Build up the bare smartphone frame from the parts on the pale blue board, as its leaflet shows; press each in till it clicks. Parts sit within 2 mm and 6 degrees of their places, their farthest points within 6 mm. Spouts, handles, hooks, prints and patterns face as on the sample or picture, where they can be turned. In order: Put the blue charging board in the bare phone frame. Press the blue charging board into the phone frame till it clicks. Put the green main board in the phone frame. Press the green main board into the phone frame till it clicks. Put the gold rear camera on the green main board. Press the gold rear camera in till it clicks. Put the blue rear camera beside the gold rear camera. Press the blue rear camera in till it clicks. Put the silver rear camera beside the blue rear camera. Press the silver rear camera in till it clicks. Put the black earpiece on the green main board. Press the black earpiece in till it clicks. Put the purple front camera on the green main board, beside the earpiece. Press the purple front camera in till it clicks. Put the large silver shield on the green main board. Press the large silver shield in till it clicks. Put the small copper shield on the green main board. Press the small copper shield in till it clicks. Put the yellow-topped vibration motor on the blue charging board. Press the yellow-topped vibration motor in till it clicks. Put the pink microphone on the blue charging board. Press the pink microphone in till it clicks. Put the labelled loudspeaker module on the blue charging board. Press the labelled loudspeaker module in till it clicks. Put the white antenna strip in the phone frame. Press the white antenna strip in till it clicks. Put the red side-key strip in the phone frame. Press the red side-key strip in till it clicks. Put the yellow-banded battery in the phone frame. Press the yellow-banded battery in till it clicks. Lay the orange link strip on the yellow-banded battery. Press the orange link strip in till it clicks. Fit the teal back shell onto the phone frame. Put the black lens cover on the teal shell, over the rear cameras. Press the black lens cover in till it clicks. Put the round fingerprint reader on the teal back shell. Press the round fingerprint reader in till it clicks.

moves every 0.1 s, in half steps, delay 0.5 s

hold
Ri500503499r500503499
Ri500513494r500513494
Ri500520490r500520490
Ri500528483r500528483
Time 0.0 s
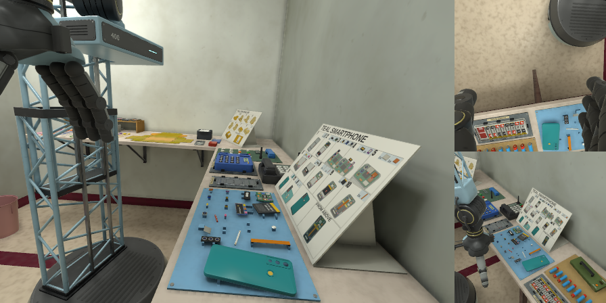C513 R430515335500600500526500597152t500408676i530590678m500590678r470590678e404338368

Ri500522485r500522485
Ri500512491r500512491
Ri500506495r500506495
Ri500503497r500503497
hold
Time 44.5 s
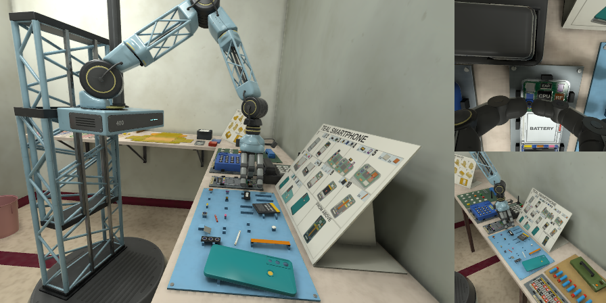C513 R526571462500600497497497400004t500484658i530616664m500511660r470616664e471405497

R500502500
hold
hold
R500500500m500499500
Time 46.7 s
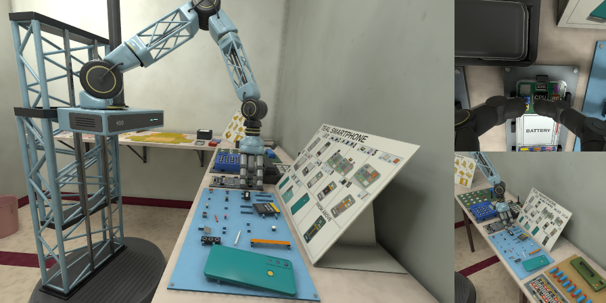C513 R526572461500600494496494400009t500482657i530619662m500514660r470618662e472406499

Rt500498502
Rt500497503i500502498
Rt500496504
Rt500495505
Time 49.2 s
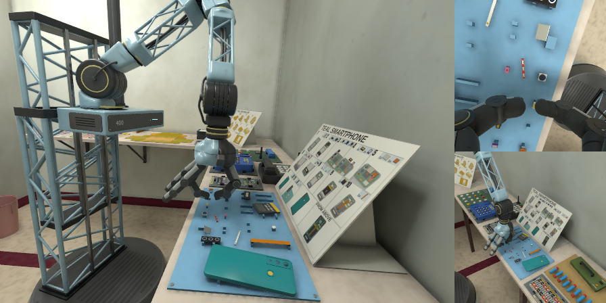C513 R491566394497600499401497491012t500481658i530623659m500516660r470624657e479406468

R500500500
hold
R500502500
R500510500
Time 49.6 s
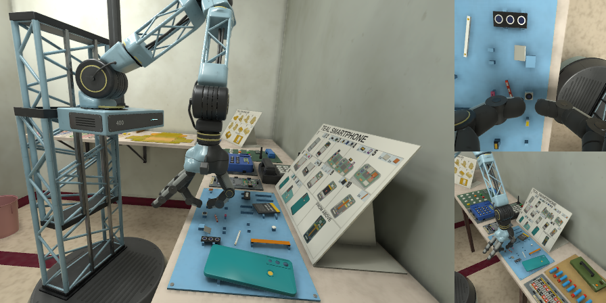C513 R488568388498600500400498503012t500481658i530623659m500516660r470624657e481409461

R500518500
R500520500500502500500
R502518502
R502512502
R500506500
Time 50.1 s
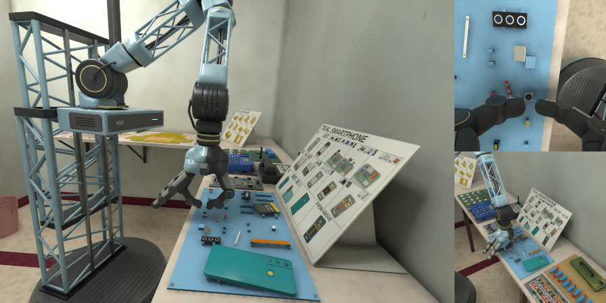C513 R488569388498600500400498503012t500481658i530623659m500516660r470624657e481409460

hold
R500502500
hold
hold
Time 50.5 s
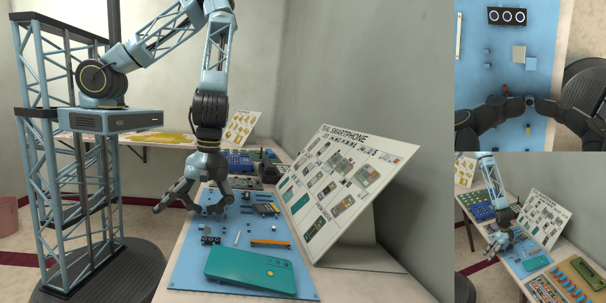C513 R488573388497600500400497504012t500481658i530623659m500516660r470624657e483412459

Rt500501500i500502498m500498500
Rt500505500m500495500
Rm500495500
Rt500505500m500494500
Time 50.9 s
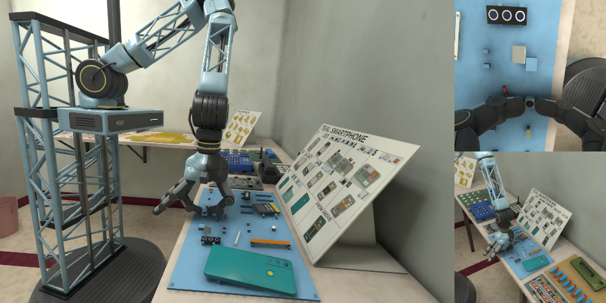C513 R488574388498600500400498504012t500481658i530623659m500516660r470624657e483412458

Rt500500499m500498499
Ri500500499m500497498r500497503
Ri500499501r500495505
Rt500501499i500499501
Rm500499499r500498502
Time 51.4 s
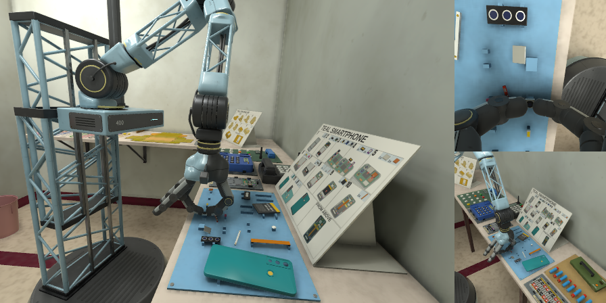C513 R488573388498600500400498504006t500484659i530622659m500513661r470624657e483412458

hold
hold
R500490500
R500482502500498500500
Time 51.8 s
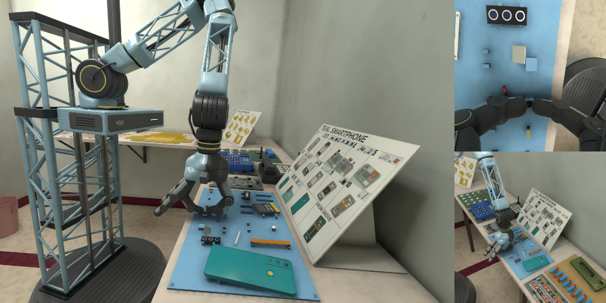C513 R488574388498600500400498504006t500483658i530619662m500512660r470621660e483412458

R507474516500490500500i500499501m500498499
R519472535500480502500
R532482560500466502500e487482552
R546496582500452500500e486484556
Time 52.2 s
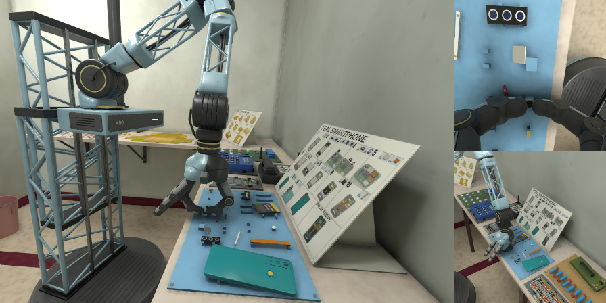C513 R488574388498600500400498504006t500484658i530620661m500513660r470620661e483412458

R555500596500444500500e483484558
R557500603500438500500e481486557
R558500607500436500500e482488555
R559500605500438500500e482490553
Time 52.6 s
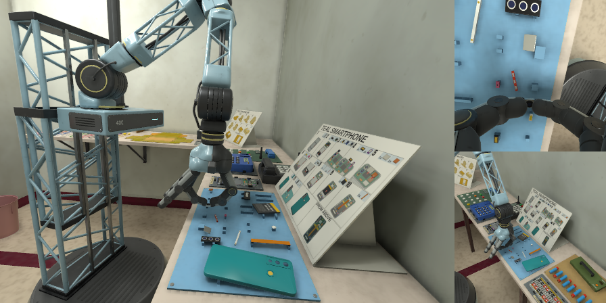C513 R491568393497600499400497493006t500484658i530620662m500513660r470620662e481409463

R557500605502438498500e485492550
R557500607502438498500e485496548
R559500605500438500500e486498546
R557500605500438500500e489502543
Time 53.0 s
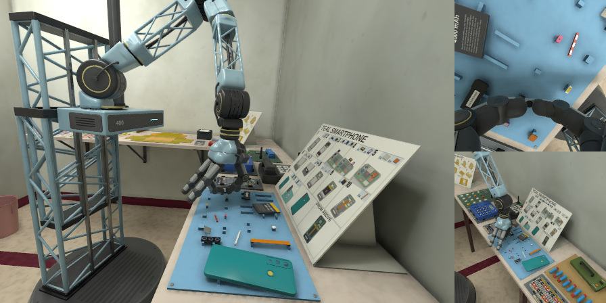C513 R503568414497600498413497451006t500484658i530619662m500513660r470620662e477405476

R553500595500442500500
R547502584502450498500
R536508567502462498500
R527512547500472498500
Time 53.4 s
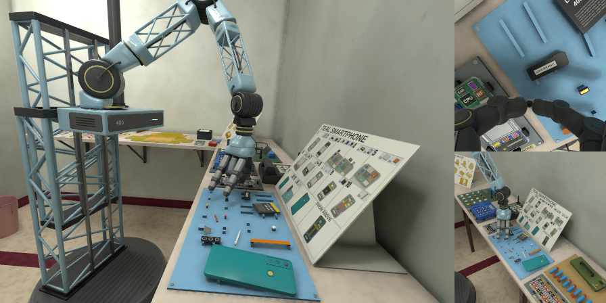C513 R514568434498600498441497419006t500484658i530619662m500513660r470620662e474404488

R516512528500482500500
R506510511
R502506502
R500502500
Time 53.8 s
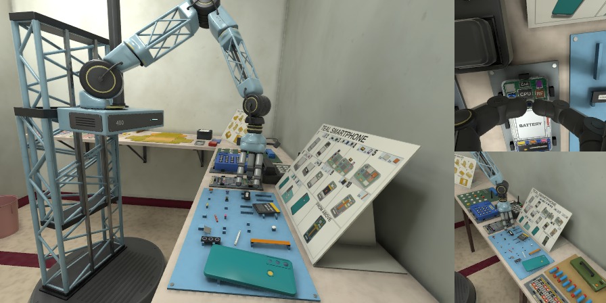C513 R527568457499600497485497401006t500484658i530619662m500513660r470620662e472405497

hold
hold
R500508500500498498500
R500516500
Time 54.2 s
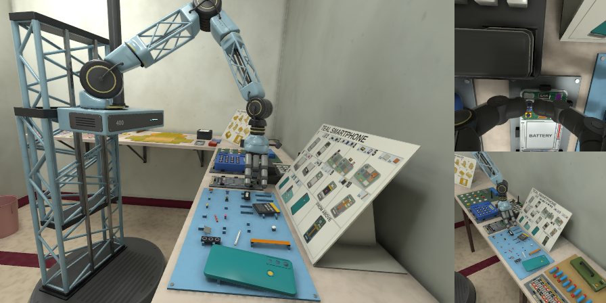C513 R530571462499600496496496400006t500484658i530619662m500513660r470620662e473407499

R498514498
R498508498
R500504500
hold
hold
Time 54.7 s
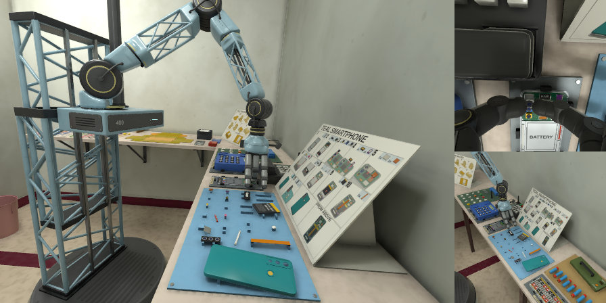C513 R530572462500600497496497400006t500484658i530619662m500513660r470620662e474407498

R500500500
hold
hold
hold
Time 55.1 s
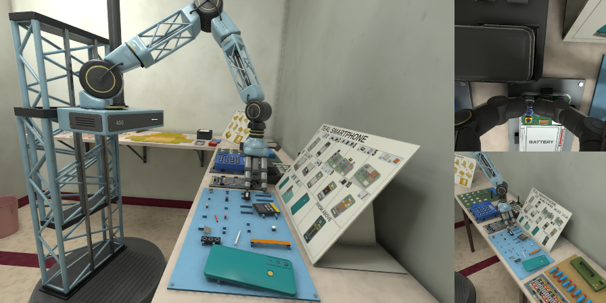C513 R530574462500600497496497400006t500484658i530619662m500513660r470620662e475408498

Rm500498500
Rm500499500
Rt500499500m500501500
hold
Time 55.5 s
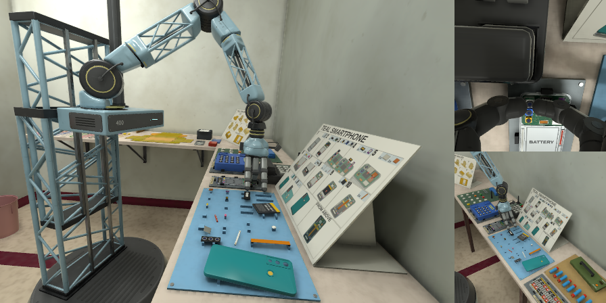C513 R530574462500600497496497400006t500484658i530619662m500513660r470620662e475408498

Rt500498500
Rm500502500
Rt500498500
Rt500498501
hold
